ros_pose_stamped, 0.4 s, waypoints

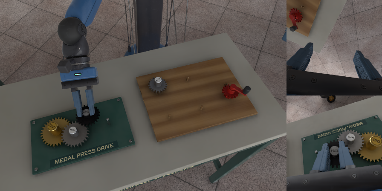R 575 -448 84, 75 -14 -65, -18 -98 1, 23. L 606 179 216, 14 -1 -99, -25 97 -5, 94. Camera 908 -384 637, -50 17 -85, 33 94 -1
right_pose: {position: {x: 0.5746, y: -0.4480, z: 0.0841}, orientation: {x: 0.906, y: -0.079, z: 0.415, w: 0.040}}
right_gripper: {position: 0.0235}
left_pose: {position: {x: 0.6057, y: 0.1795, z: 0.2163}, orientation: {x: -0.130, y: 0.989, z: -0.014, w: 0.070}}
left_gripper: {position: 0.0940}

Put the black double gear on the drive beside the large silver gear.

right_pose: {position: {x: 0.5736, y: -0.4477, z: 0.0627}, orientation: {x: 0.905, y: -0.079, z: 0.415, w: 0.041}}
right_gripper: {position: 0.0000}
left_pose: {position: {x: 0.6056, y: 0.1794, z: 0.2163}, orientation: {x: -0.130, y: 0.989, z: -0.014, w: 0.070}}
